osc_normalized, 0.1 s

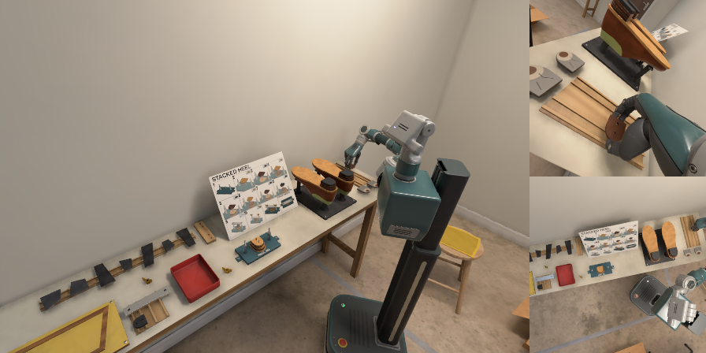R 178 -637 57, 2 -1 -100, 62 78 0, 39, tips 15 18 124, 24 73 125, 6 73 125, -9 40 60, -21 39 54. Base. Camera 340 989 937, 20 -82 -53, -97 -24 1

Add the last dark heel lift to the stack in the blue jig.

[0.097, 0.073, 0.127, -0.049, -0.095, -0.054, 0.49, 0.000, 0.000, 0.000, -0.002, 0.008, 0.000, 0.000, 0.000, 0.000, -0.006, -0.001, -0.009, -0.007, 0.008, -0.011, 0.000, 0.000, 0.000]
